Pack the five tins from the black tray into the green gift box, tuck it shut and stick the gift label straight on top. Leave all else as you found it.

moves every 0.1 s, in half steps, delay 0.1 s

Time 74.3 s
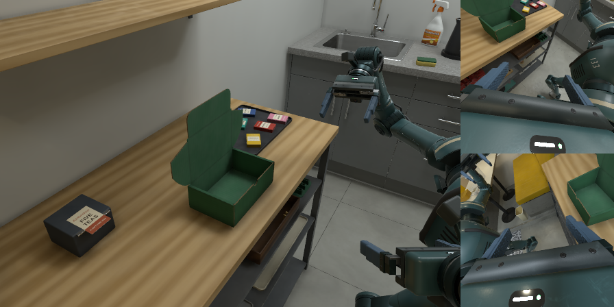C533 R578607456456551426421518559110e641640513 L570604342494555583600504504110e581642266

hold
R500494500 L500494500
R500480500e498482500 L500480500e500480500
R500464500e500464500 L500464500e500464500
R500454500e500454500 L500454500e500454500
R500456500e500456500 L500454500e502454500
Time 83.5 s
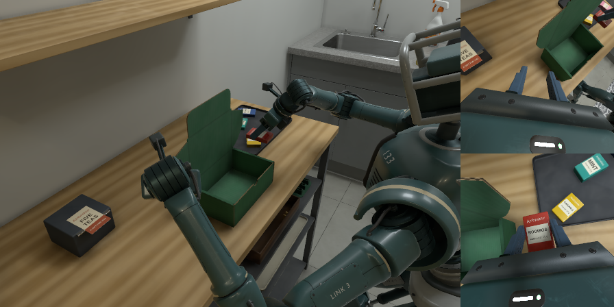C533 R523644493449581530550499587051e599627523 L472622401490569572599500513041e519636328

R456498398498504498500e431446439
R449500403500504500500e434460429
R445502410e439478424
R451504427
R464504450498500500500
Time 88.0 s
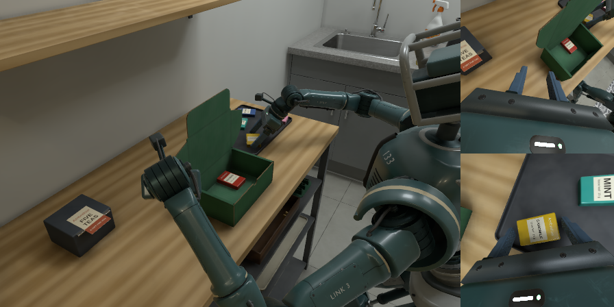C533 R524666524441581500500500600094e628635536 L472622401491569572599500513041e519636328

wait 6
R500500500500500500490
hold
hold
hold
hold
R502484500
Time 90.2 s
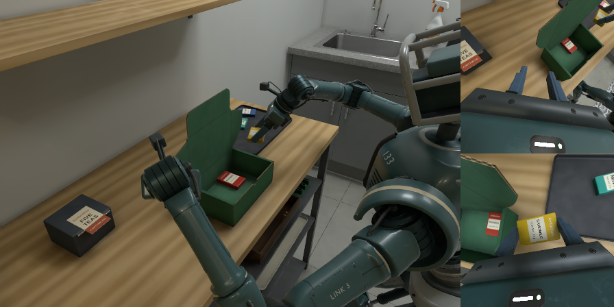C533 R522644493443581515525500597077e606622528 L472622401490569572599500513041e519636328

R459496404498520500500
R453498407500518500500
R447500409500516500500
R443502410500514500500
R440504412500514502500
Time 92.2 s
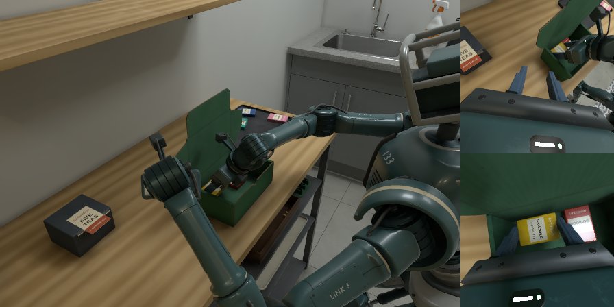C533 R489663448450581531552500585077e572624481 L472622401491569572599500513041e519636328

R498520500498500500510
R498508502500500500508
hold
hold
hold
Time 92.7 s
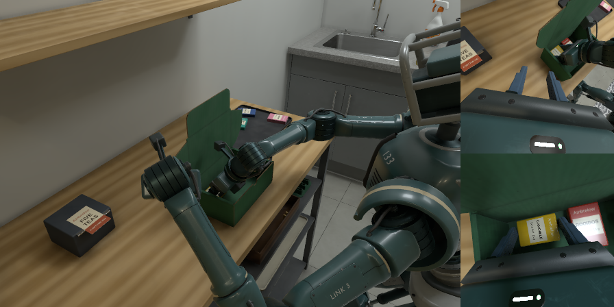C533 R488666449450581531552500585085e572626481 L472622401490569572599500513041e519636328

hold
R504478498
R509452495
R517426492
R525414493500500498503
R536424514500498500500
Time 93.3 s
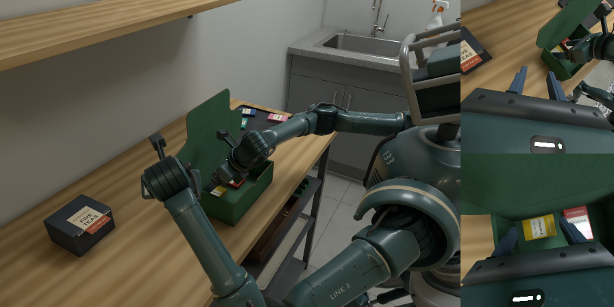C533 R492650448450581531552500585088e572618482 L472622401491569572599500513041e519636328

R547448539
R556474568500496500500
R560488584500494500504
R563498592500494502500
R563500594500494502500
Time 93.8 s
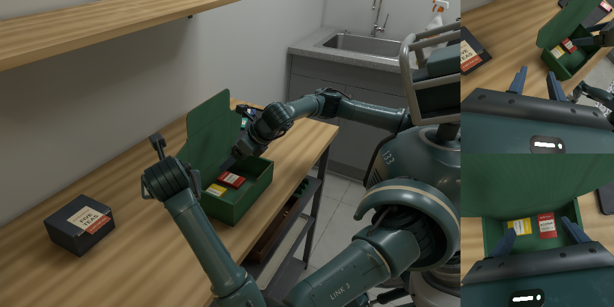C533 R506644465447580529549501587092e582617504 L472622401491569572599500513041e519636328

R559502594502494500500
R555502596502494500500
R547504599500492502500
R540504604500490502503
R528506606502490502500
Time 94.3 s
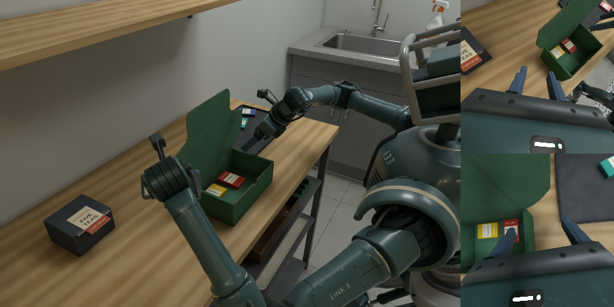C533 R521644491444579525542501591092e603621526 L472622401491569572599500513041e519636328

R516508605502490502500
R504510606500490502500
R494510607500490502500
R486512606502490502500
R484516606502490502500
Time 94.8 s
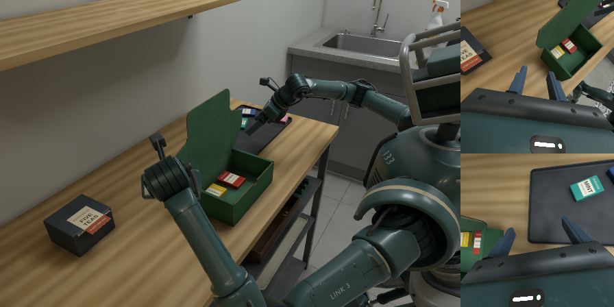C533 R522647519440578520533500594095e620625535 L472622401491569572599500513041e519636328

R484520606500490502500
R484522606500488504500
R486528604502488504500
R487530600502490504500
R489524582502492502500
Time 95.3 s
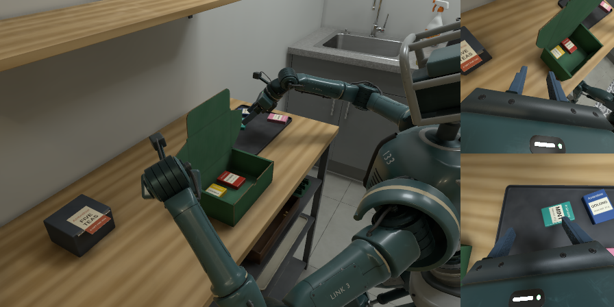C533 R518654548437576515523500597095e625628537 L472622401490569572599500513041e519636328

R493516559502494502500
R495508529
R499504508
R500500500
hold
R500502500
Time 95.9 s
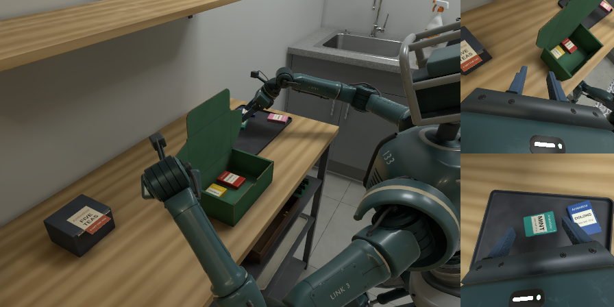C533 R517656556436575514521500598095e624629536 L472622401490569572599500513041e519636328

R494508501
R486516504500500500497
R479526506
R477532509500502500500
R483532506
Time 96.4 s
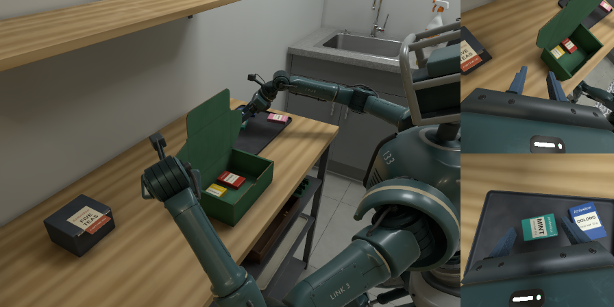C533 R513661557436576514521500598092e621631535 L472622401490569572599500513041e519636328

R492528503
R496522500
R498514500
hold
hold
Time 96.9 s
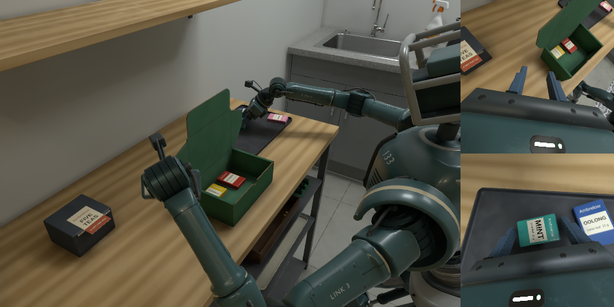C533 R512666557436575514521500598092e620633534 L472622401491569572599500513041e519636328

R500500502498500500478
hold
R500500500500500500500
hold
hold
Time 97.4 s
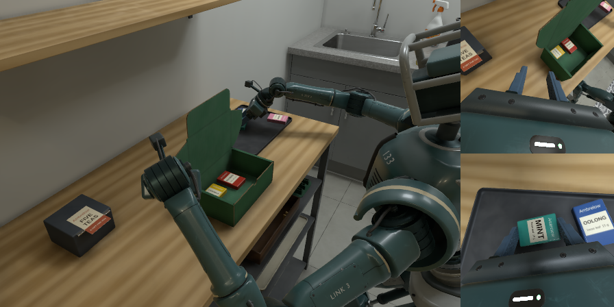C533 R512666558436575514521500598077e620633534 L472622401491569572599500513041e519636328

hold
R502484500
R506468495500500500490
R512452479500502500500
R516448460500504500500
R521450437500506500500
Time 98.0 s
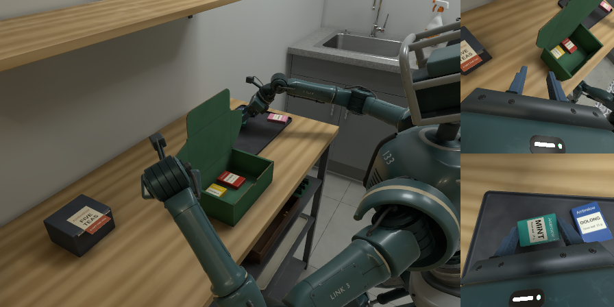C533 R514659554436575515522500597077e622630535 L472622401491569572599500513041e519636328

R525456417500508500500
R526462407500510500500
R523464405500510498500
R521470403500510498500
R517476401500510500500
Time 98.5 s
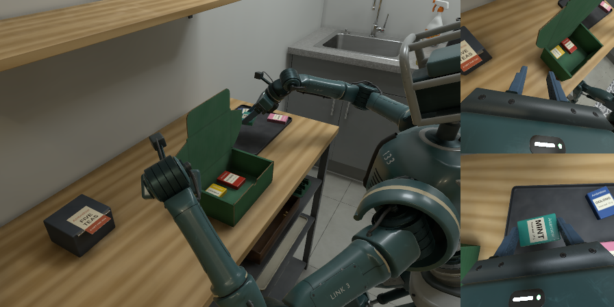C533 R520648531437575520530500595077e623626536 L472622401491569572599500513041e519636328

R517482399500508500500e469484489
R515486398500508500500e464482488
R508488396500510500500
R501492399498510498500
R489492399498510498500
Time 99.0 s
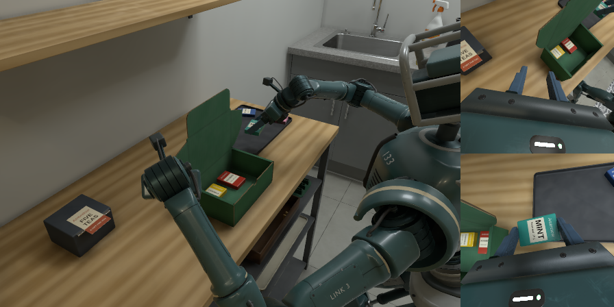C533 R523643504439575526539500592077e612622531 L472622401490569572599500513041e519636328

R479494400500510500500
R469496401500508500500
R459498406500508500500
R451500409500506500500
R447502409500506500500
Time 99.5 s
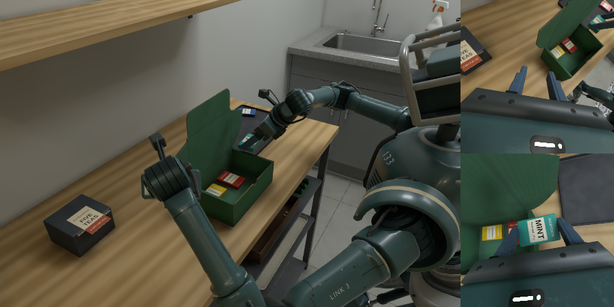C533 R514642478442576531547500589077e590619515 L472622401490569572599500513041e519636328

R446502412498506500500
R442502412
R440502412500504502500
R442502416500504500500
R454502433500504500500
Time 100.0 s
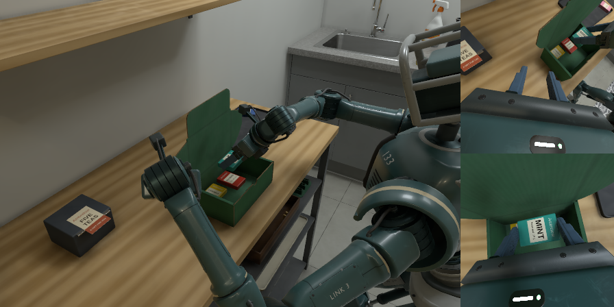C533 R499643454444576534551500586077e574616490 L472622401490569572599500513041e519636328

R469502453
R483500478
hold
R500500500
hold
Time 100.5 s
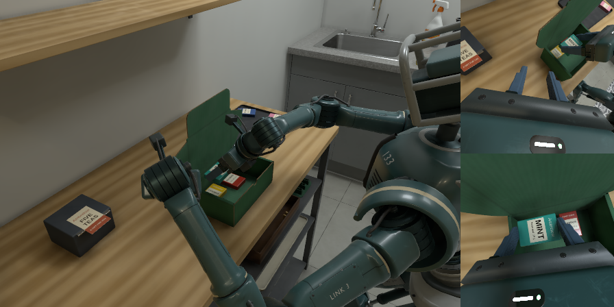C533 R493643446444575534552500585077e572615482 L472622401491569572599500513041e519636328

R498504500
R494518505
R489536507
R483558512
R481572514
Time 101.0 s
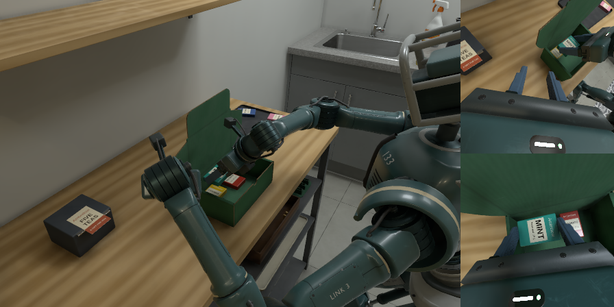C533 R491648447444576534552500585077e572619482 L472622401491569572599500513041e519636328

R485564512
R491546507
R494528503
R498516500500502500510
R500506500500500500508
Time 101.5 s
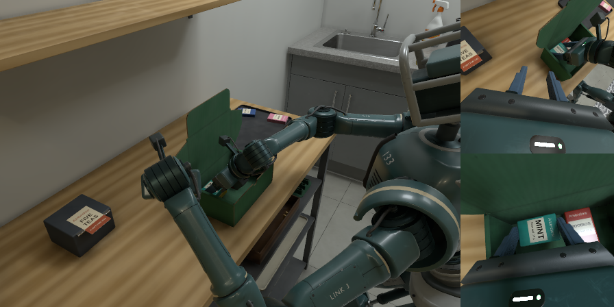C533 R488662449444575534552500585077e572624482 L472622401490569572599500513041e519636328

R500502500
hold
hold
hold
R504478498
